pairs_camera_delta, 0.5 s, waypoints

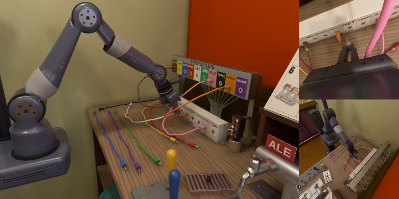R 130 56 996, 45 76 47, 40 30 -87, 13. Base. Camera 1335, 0 -95 -32

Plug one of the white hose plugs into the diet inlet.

position x=+38 y=+29 z=+8 rotation rx=+0.0 ry=+0.2 rz=-0.2 grip=-12 | base forward=+0 left=+0 turn_left=+0.0
